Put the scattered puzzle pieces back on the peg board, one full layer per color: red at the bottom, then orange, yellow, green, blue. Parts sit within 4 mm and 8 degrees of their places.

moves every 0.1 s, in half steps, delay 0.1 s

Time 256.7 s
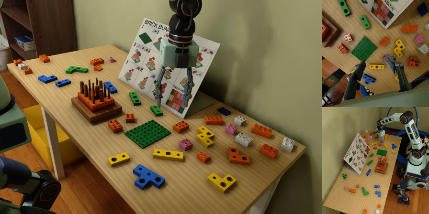C532 R515596414499600500599501517073e445479395

R591532450501516497500
R591534450499516498500e566560481
R590534453499516498500
R592534451501516497500
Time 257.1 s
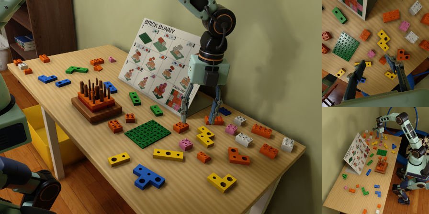C532 R534602404499600500600501505073e459491393

R592534451501516497500
R589532451499516498500
R585530456499516498500
R570524465501512497500
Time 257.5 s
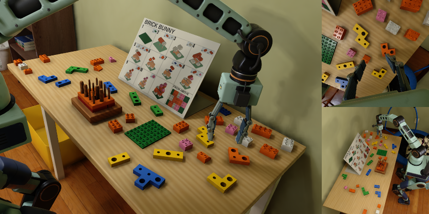C532 R554610393499600500600501493073e473510389

R548516476501508497500
R526506489
R511502496
R505502497
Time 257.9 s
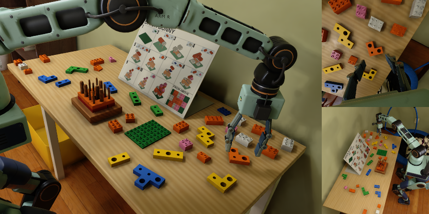C532 R565613387499600500599501486073e480526385

hold
R502500499499502498500
hold
hold
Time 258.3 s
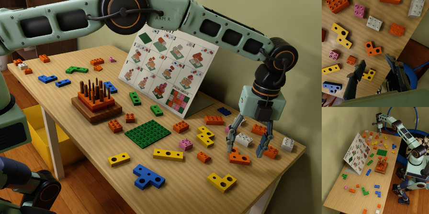C532 R565614387500600500599500486073e480526385

hold
R500504504
R501510506500498500500
R502524503
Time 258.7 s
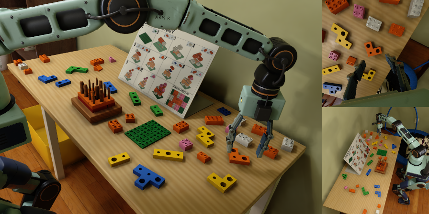C532 R565614387500600500599500485073e480526385

R500536500
R500542500
R500540500500500500494
R500526500
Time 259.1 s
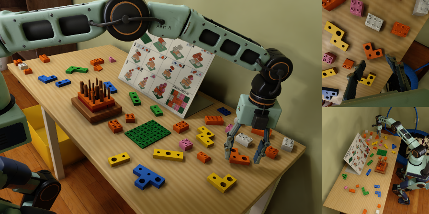C532 R566622388500600500599500486073e481530386

R500514500
hold
hold
R500500500500500500483
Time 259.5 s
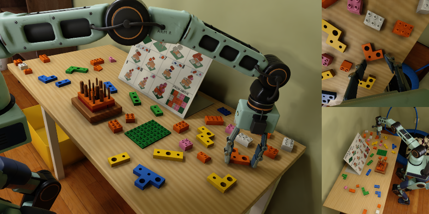C532 R566625388500600500599500486067e481532386

hold
hold
hold
hold
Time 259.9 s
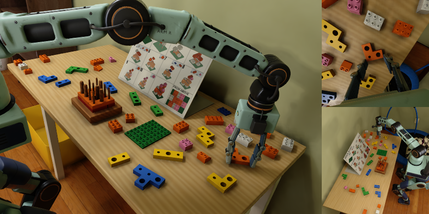C532 R566624388500600500599500486058e481532386

hold
hold
hold
R502502499
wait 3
R499490498
R497474499
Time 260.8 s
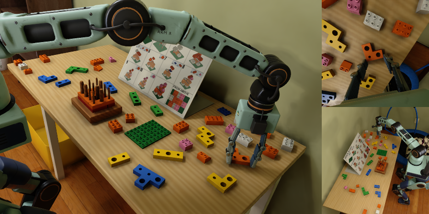C532 R566624388500600500599500486058e481533386

R493448504500496500500
R487430510500490500500
R472416519501482502500
R456412529501474502500
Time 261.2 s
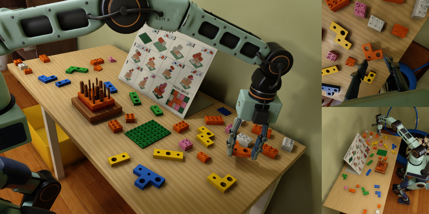C532 R564615388500600500599500489058e479524386

R447414536500468500500
R444424539500464500500
R441446538501464502500
R439468539499464503500
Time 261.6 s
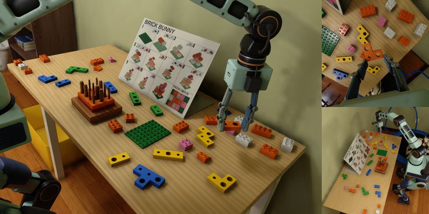C532 R554597395501600500599499513058e469503389

R439484539499464503500e462452502
R440494541501462502500
R441500538501462502500
R440500541501464502500
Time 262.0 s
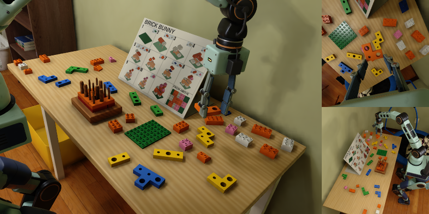C532 R540592404501600500592500540058e460491390

R439498542501464502500
R441498538500464500500
R441500538500462500500
R439500539501462502500
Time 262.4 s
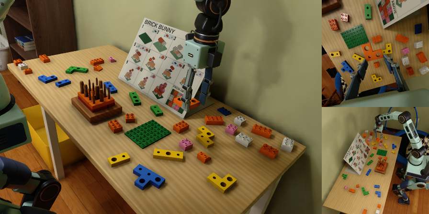C532 R527592413501600500577499563058e451484391

R439498539501462502500
R441498538501464502500
R440500541501464502500
R440500541500464500500
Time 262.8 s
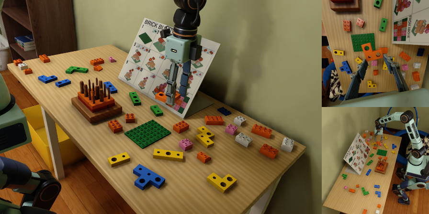C532 R514592421500600501556499583058e444478392

R438498540500462500500
R438498540501462502500
R441500538501464502500
R439500539498462501500
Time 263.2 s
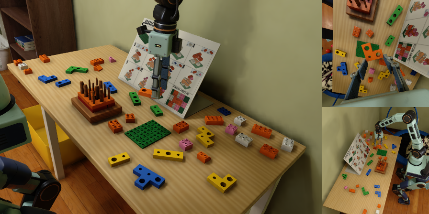C532 R501592430500600501531499595058e437474393

R439498539500462500500
R440498541501464502500
R442500540501464502500e483492499
R439500539501462502500e484492500
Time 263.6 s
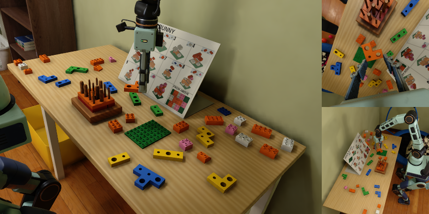C532 R488592438500600501503499600058e432471394

R441500538500464500500e481492504
R440498541500464500500
R439500539501462502500
R439500539501462502500
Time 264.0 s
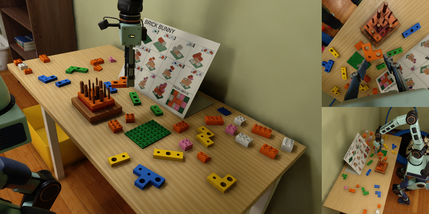C532 R475592447500600500475500597058e428469395

R439500539501464502500
R441502538500464500500
R448510534500468500500
R453516531501472502500
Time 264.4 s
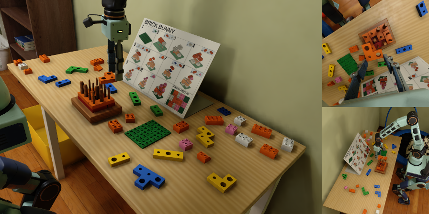C532 R462592455500600500449500586058e424469397

R470516520501480502500
R483512510501490502500
R493508504500496500500
hold
